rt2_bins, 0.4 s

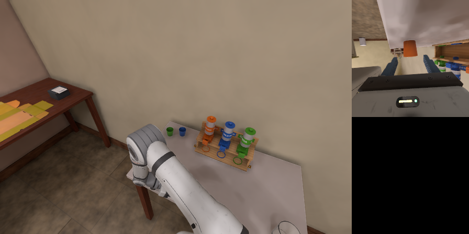R 382 196 60, 6 -94 -34, 100 7 -1, 71. Base. Camera 7 166 856, 75 14 -65, 19 -98 0

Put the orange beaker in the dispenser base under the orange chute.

0 130 110 119 128 128 128 91 128 128 128
